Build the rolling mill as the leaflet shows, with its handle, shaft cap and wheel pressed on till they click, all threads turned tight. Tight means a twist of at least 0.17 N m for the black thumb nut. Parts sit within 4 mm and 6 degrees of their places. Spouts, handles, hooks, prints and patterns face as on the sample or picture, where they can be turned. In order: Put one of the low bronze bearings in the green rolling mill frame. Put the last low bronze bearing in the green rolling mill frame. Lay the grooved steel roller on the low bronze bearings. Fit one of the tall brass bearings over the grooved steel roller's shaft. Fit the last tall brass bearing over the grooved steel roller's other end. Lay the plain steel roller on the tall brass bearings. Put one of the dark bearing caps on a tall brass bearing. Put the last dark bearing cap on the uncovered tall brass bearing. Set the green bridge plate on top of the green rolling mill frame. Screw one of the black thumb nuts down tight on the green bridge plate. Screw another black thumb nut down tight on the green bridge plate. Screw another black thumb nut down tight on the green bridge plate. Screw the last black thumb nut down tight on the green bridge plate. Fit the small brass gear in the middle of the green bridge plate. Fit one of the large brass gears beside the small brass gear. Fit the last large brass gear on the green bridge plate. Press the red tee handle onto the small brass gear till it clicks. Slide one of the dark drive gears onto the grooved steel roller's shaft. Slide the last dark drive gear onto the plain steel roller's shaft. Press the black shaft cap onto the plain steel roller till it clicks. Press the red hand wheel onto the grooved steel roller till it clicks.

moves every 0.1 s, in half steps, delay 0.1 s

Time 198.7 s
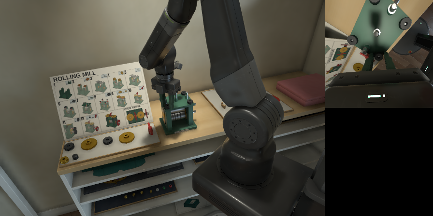C533 R493622437500600500581500441030e519487391

R501500499500386500500
R500500500501386501500
R500498500501384501500
R501498499501384499500
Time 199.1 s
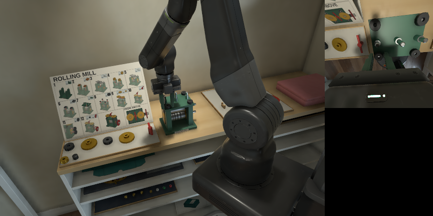C533 R493622437499600500594501533030e518487391

R501498499501384499500
R501500499500386500500
R501500499500386500500
R501500499500384500500
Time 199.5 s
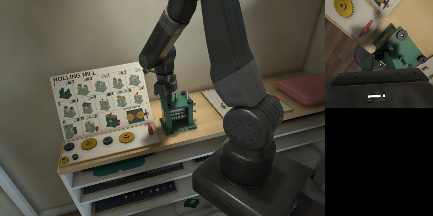C533 R493622437500600500546500589030e518487391

R501498499500384500500
R501498499501386501500
R500498500501386501500
R501500499501384499500
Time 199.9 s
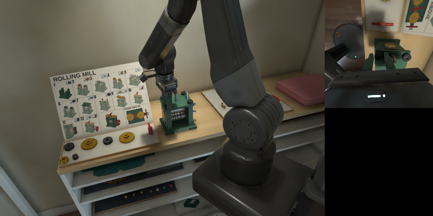C533 R493622437500600500454500589030e519487391

R501500499501384499500
R500500497500392500469
R500498500500432500500
hold
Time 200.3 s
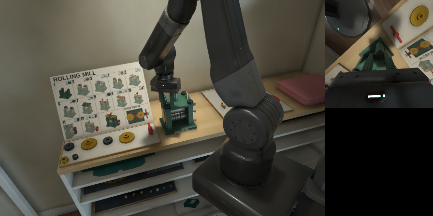C533 R493622437500600500403500525030e518487391

hold
hold
hold
R501500499501508501500
R501500499501546501500
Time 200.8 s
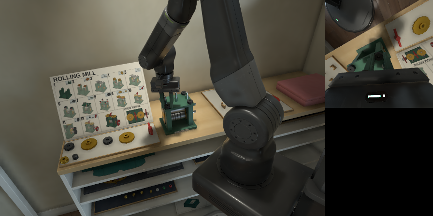C533 R493622437500600500401500515023e518487391

R501500499499590501500
R501500499499612501500
R501500499500614500500
R501500499500614500500
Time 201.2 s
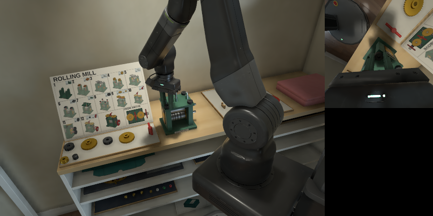C533 R493622437500600500424500564023e518487391

R501500499500616500500
R501500499500616500500
R500498500500616500500
R500498500500616500500
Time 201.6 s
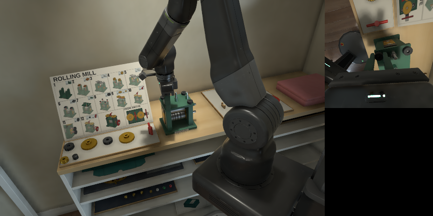C533 R493622437500600500498500600023e518487391

R500498500500614500500
R500498500500614500500
R500498500500616500500
R500498500500616500500
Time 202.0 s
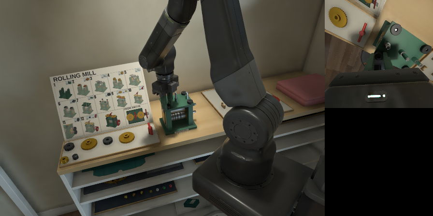C533 R493622437500600500574500567023e518487391

R500498500500616500500
R500498500500614500500
R500498500500614500500
R501498499500616500500
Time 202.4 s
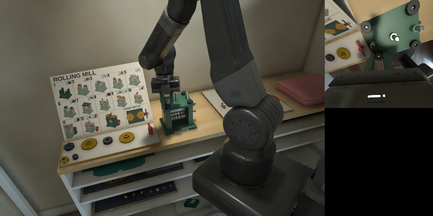C533 R493622437500600500599500488023e518487391

R501498499500616500500
R501498499500616500500
R501498499500616500500
R501498499500616500500
